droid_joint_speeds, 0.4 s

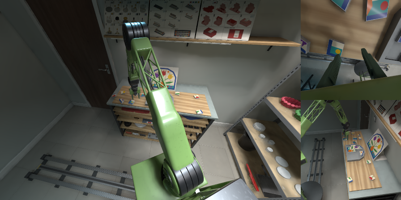R joints -3 50 107 0 23 8, 838 39 957, 0 0 -100, -9 -100 0, 58. Torso joints 816. Base. Camera 16 167 1740, 67 -24 -70, -34 -94 0

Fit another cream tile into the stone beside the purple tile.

[-0.28, 0.12, -0.40, 0.00, 0.29, -0.32, 0.44, 0.000, 0.000, 0.000, 0.000]
